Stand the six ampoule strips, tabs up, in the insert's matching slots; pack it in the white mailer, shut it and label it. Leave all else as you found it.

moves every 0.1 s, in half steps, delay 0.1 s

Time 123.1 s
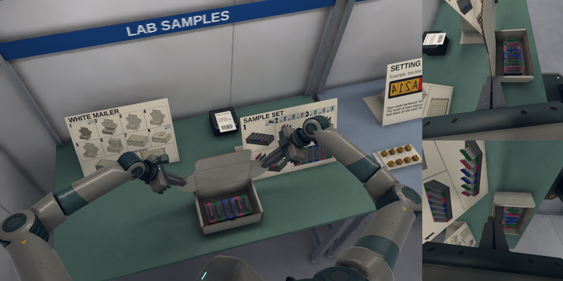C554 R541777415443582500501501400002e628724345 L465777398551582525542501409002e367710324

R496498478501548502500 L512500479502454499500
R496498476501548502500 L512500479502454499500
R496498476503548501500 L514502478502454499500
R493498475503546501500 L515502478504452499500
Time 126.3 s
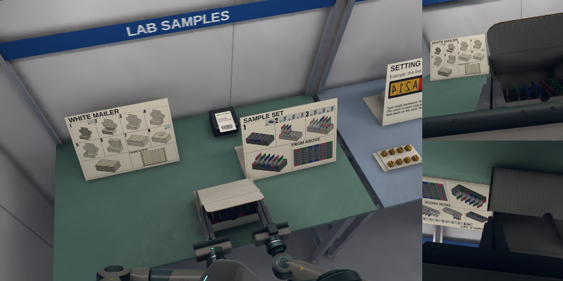C554 R535794389479512597402499479002e622767286 L482793377477512597597498524002e414770307

hold
R497498499499500498518
hold
hold
hold
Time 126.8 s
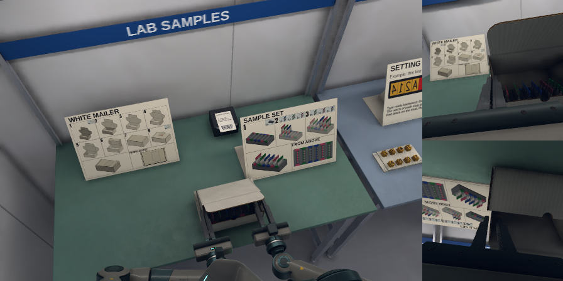C554 R534794389479512597402499479020e622767286 L482793377477511597597499523002e414771307

R504496482
R509492454
R524484436499496498500
R541472437497488492500
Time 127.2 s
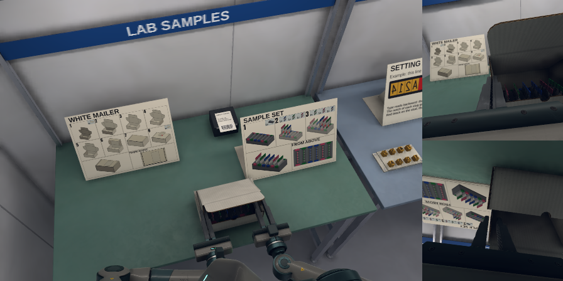C554 R535793385479513597402499479020e624766282 L482793377477511597597499523002e414771307

R563460463494476483500e609390508
R579446495491464474500e630348530
R577430526486452467540e632312555
R564418548485446463540e617290579
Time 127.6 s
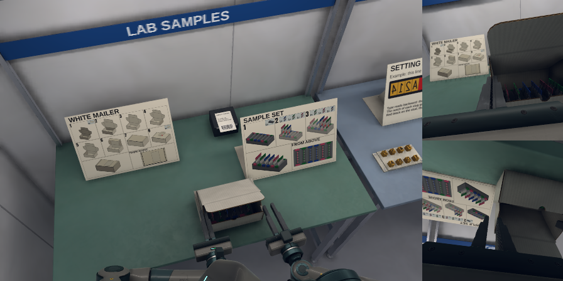C554 R546787380467520592407508465020e644743285 L482793377477511597597499523002e414770307

R536418553485446465540e586302593
R509430550487456471515e548346589
R489444542489464476500e523390577
R480452539493470479500e508418569
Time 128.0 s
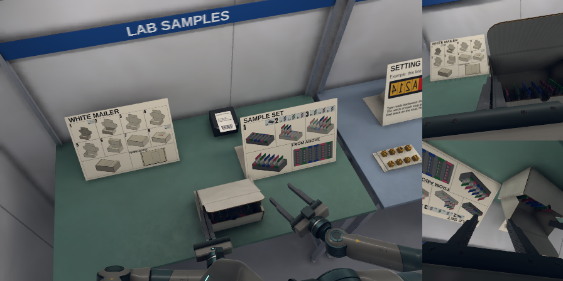C554 R552775388447536577424520439075e656715299 L482793377477511597597499523002e414770307

R479458535493472481500e501432563
R477464530494474483500e496448554
R474470522494476483500e495462546
R470472517493478486500
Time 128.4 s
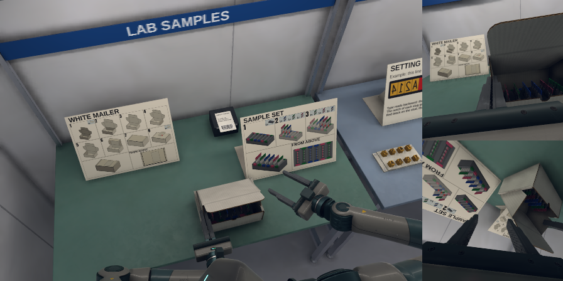C554 R549768395440545566437525426075e656705309 L482793377477511597597499523002e414770307

R469474515493480486500
R467474516493480486500
R464476513495478485500
R451474507493474481500e477510549
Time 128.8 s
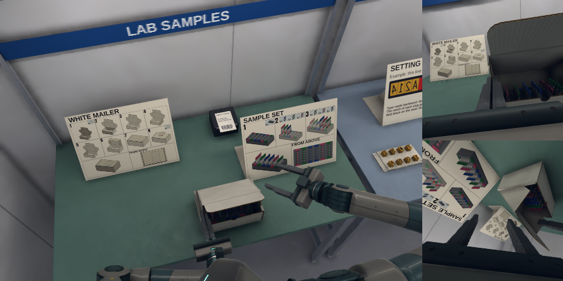C554 R544764398437552557448526419075e654702316 L482793377477511597597499523002e414771307

R438474499492468477500e469526556
R426472490489464476500e456542567
R408476475488456472500e439550585
R390480458484448467500
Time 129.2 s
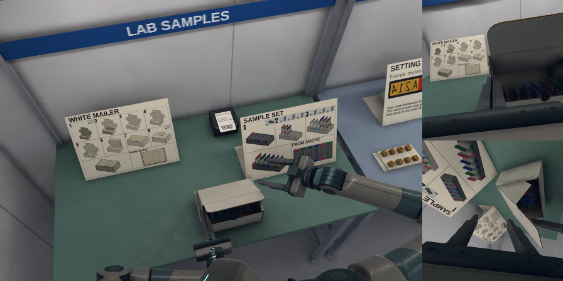C554 R534760399435563543467528410075e648708327 L482793377477511597597499523002e414771307

R379486439484442461500
R378492425483440459500
R402510422485446463500
R434528428487456469500
